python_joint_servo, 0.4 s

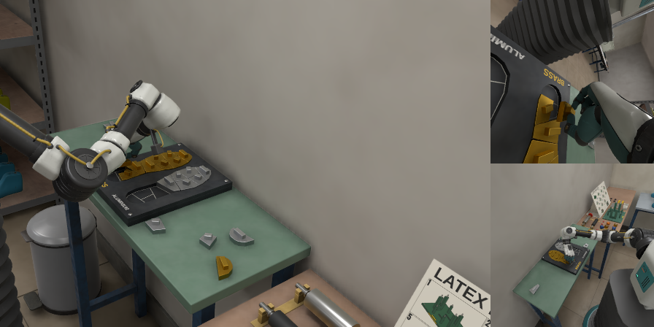R joints 13 49 98 99 -101 -114, 399 -329 61, 35 30 -89, -57 82 5, 3, tips 18 33 106, 18 57 108, 7 45 62, -10 43 56, -22 42 51. Torso joints 458. Base. Camera -711 -1100 829, 81 29 -50, 37 -93 7
arm.servo_j([0.222, 0.863, 1.716, 1.735, -1.756, -1.988])
arm.gripper.move(0.003)
arm.move_thumb(0.018, 0.033, 0.106)
arm.move_index(0.018, 0.057, 0.108)
arm.move_middle(0.007, 0.045, 0.062)
arm.move_ring(-0.010, 0.043, 0.056)
arm.move_little(-0.022, 0.042, 0.051)
torso.move(0.458)
base.move(0.000, 0.000, 0.000)

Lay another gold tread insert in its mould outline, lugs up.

arm.servo_j([0.217, 0.848, 1.702, 1.722, -1.773, -2.012])
arm.gripper.move(0.001)
arm.move_thumb(0.018, 0.039, 0.103)
arm.move_index(0.020, 0.050, 0.104)
arm.move_middle(0.007, 0.044, 0.063)
arm.move_little(-0.021, 0.041, 0.052)
